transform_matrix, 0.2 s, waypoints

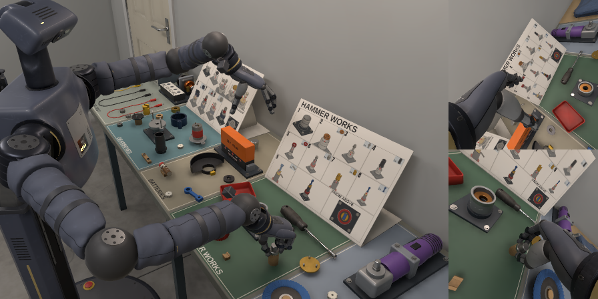R 639 -213 50, 0 0 -100, 87 49 0, 19, tips 15 29 124, 25 62 126, 6 63 126, -10 40 59, -21 39 54. L 602 102 304, 0 0 -100, -100 0 0, 96, tips 15 12 123, 21 -106 124, 4 -106 125, -13 -107 122, -28 -104 102. Base. Camera 508 -972 836, 1 85 -53, 100 -2 -2
right matrix: -0.491 0.871 -0.003 0.639 0.871 0.491 0.000 -0.213 0.002 -0.002 -1.000 0.050; gripper: 0.019; thumb: 0.015 0.029 0.124; index: 0.025 0.062 0.126; middle: 0.006 0.063 0.126; ring: -0.010 0.040 0.059; little: -0.021 0.039 0.054
left matrix: 0.001 -1.000 -0.001 0.602 -1.000 -0.001 0.000 0.102 0.000 0.001 -1.000 0.304; gripper: 0.096; thumb: 0.015 0.012 0.123; index: 0.021 -0.106 0.124; middle: 0.004 -0.106 0.125; ring: -0.013 -0.107 0.122; little: -0.028 -0.104 0.102
base: 0.000 0.000 0.000

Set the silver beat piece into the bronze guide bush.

right matrix: -0.491 0.871 -0.005 0.639 0.871 0.491 -0.001 -0.213 0.002 -0.005 -1.000 0.071; gripper: 0.004; thumb: 0.017 0.055 0.114; index: 0.022 0.047 0.121; middle: 0.005 0.048 0.119; ring: -0.010 0.041 0.057; little: -0.021 0.040 0.052
left matrix: 0.001 -1.000 -0.001 0.602 -1.000 -0.001 0.000 0.102 0.000 0.001 -1.000 0.305
